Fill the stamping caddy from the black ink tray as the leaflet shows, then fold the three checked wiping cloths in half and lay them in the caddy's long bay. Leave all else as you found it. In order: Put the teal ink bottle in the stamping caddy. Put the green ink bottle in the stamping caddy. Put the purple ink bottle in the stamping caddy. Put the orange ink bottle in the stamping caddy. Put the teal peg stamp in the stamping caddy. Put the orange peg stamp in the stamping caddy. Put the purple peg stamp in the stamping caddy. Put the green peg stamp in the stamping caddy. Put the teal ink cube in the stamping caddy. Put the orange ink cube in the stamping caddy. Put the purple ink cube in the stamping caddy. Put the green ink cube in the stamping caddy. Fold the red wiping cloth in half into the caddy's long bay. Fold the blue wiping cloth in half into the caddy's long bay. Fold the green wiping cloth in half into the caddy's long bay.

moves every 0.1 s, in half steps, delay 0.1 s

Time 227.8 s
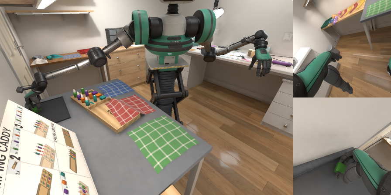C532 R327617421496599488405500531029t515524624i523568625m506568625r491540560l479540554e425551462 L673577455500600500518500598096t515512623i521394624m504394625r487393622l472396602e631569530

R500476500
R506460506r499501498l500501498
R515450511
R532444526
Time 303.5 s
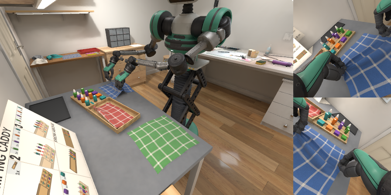C532 R423612518502600495426498433000t517549621i523554626m507547622r490543556l478542551e511569582 L452613478496600504590502543000t515452621i522448625m505449623r490457556l478458551e545557434

R502504496t501516492i498486494m499495497l500500501
R502508492t500503497i500495497m499504500r500498503l501498502
R501510490t498485502i501510500m500514502r500498507l500499504
R502510492t498476504i500512501m501517503r500498506l501498507
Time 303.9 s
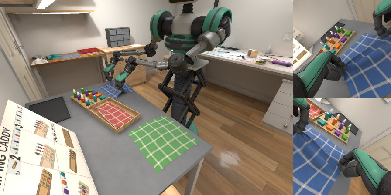C532 R423614517502600495426498433000t517549621i524554625m506549622r490542557l478541552e510569581 L452613478496600504590502543000t515452621i522448625m505449623r490457556l478458551e545557434

R504510494t498476504i500512500m500515503l501499506
R504512496t499486502i500508500m500511502r500500502
R502512496r500500502l500500502
R500514498
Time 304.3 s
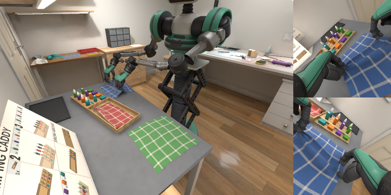C532 R424616515502600495426498433027t515525624i524568626m506568625r490541563l479539558e511570580 L452613478496600504590502543000t515452621i522448625m505449623r490457556l478458551e545557434

R500512500r500500502l500500501
R500512502
R500510500
R502510500r500499501
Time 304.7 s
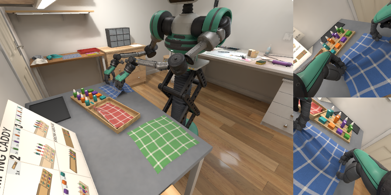C532 R423619515502600495426498433029t515525624i524569626m506569625r490541565l479539559e511571580 L452613478496600504590502543000t515452621i522448625m505449623r490457556l478458551e545557434

R502508500
R500508500
hold
hold
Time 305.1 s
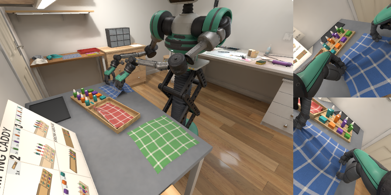C532 R423620515502600495426498433029t515525624i524569626m506569625r490540566l479539559e511571579 L452613478496600504590502543000t515452621i522448625m505449623r490457556l478458551e545557434

hold
Rt500505500i500493500m500495500
hold
Rt500506500i499493500
Rt500502499i499493499m500495500
Ri500493499m500495500
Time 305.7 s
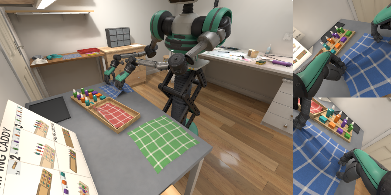C532 R424619515502600495426498433022t515526625i524562626m506564625r490540566l479539559e511571579 L452613478496600504590502543000t515452621i522448625m505449623r490457556l478458551e545557434

R500508500i500494500m500495500
Rt500501500i500496500m500495500
Ri500495500m500500501
Ri500494500m500501500
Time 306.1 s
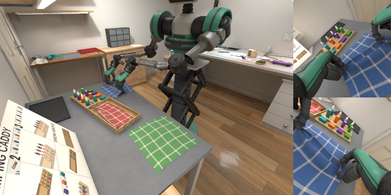C532 R423620515502600495426498433017t515526624i524555626m506560625r490540566l479539559e511571579 L452613477496600504590502543000t515452621i522448625m505449623r490457556l478458551e545557434

Ri500495500
Ri500494499
Rt501510498i499496498m500495499
Rt502522494i497492496m499489496r500500497l500500498
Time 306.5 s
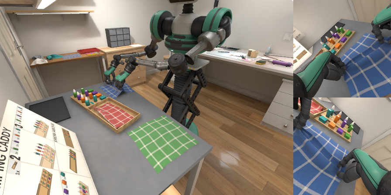C532 R423620515502600495426498433013t515527624i524549625m506561625r490540566l479539559e511571579 L452613478496600504590502543000t515452621i522448625m505449623r490457556l478458551e545557434

Rt504533487i496489494m499484493l501500497
R500504500t504531487i496488494m499486493r500500497
Ri496487494m499489494r500500497l501501497
Rt504526488m499492496r500500497
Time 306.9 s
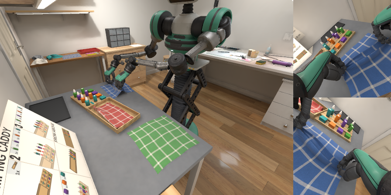C532 R424620515502600495426498433000t515538622i523547624m506550621r490540563l479539557e511571579 L452613478496600504590502543000t515452621i522448625m505449623r490457556l478458551e545557434

Rt504526488i495485493m500491496r500500497l500500498
Rt505527487r500500497l500500498
Rm500490496l500500498
R500502502t504529486r500501497l500501498
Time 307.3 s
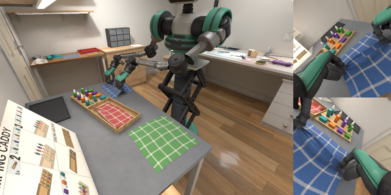C532 R424620515502600495426498433000t515538622i523546624m508549622r490540559l479540554e511571579 L452613478496600504590502543000t515452621i522448625m505449623r490457556l478458551e545557434

Rm497490495l500501498
hold
Rm497489495r499501499l500501499
R500498502l500501499
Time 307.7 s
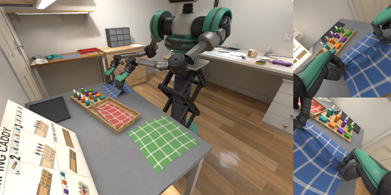C532 R424620515502600495426498433000t515538623i523546624m507549622r490541557l478541552e511571579 L452613478496600504590502543000t515452621i522448625m505449623r490457556l478458551e545557434

R500492502r499502499
R500488502t505530486
R500486500e502504498
R502486500m498489494 Le496494496
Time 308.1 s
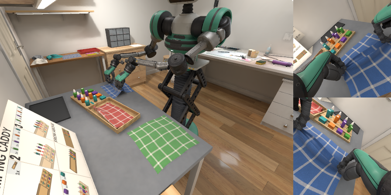C532 R424618516502600495426498433000t515538623i523546624m507549623r490543556l478542551e511571580 L452613478496600504590502543000t515452621i522448625m505449623r490457556l478458551e545557434

R502486500
R500486502
R500488502
R500488500t504530486
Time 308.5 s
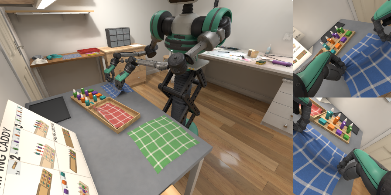C532 R424615516502600495426498433000t515538623i523546624m507549623r490543556l478542551e511571580 L452613478496600504590502543000t515452621i522448625m505449623r490457556l478458551e544556434

R500486500
R500486500
R502488502t504530485
hold
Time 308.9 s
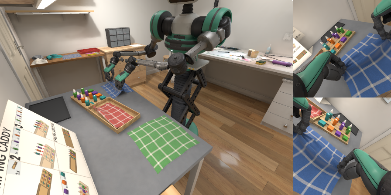C532 R424613516502600495426498433000t515538623i523546624m507549623r490543556l478542551e511570580 L452613477496600504590502543000t515452621i522448625m505449623r490457556l478458551e544556434

R500496500
hold
hold
hold
R500492500 L500490500
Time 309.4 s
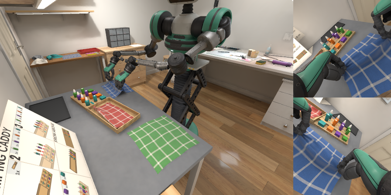C532 R424612516502600495426498433000t515538623i523546624m507549623r490543556l478542551e511570580 L452613478496600504590502543000t515452621i522448625m505449623r490457556l478458551e544556434

R500482500 L500482500500498500500
R500474500500498500500 L500476500
R500474500 L500474500500498500500
R500474500500498500500 L500472500500498500500
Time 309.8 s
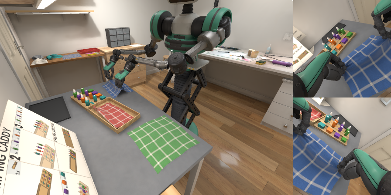C532 R424609516502600495426498432000t515539623i523546624m507549623r490543556l478542551e510570581 L452609478496600504590502544000t515452621i522448625m505449623r490457556l478458551e544555433

R500474500500498500500 L500472500
R500472500500498500500 L500472500500498500500e494486492
R500472500500498500500 L500472498500498500500e489480491
R500472500500498500500 L502474498500498500500e489478491
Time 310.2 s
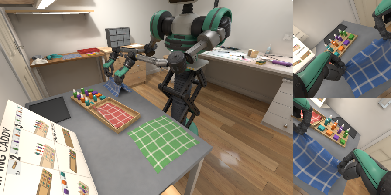C532 R424603516502600495427498431000t515539623i523546624m507549623r490543556l478542551e509568582 L452603478495600504589502545000t515452621i522448625m505449623r490457556l478458551e543553432

R500472498 L502474498500498498500e491478490
R502472498500498500500 L502470498e494482492
R502472498 L502470498500498500500e496488492
R502470498 L502468496e497488490
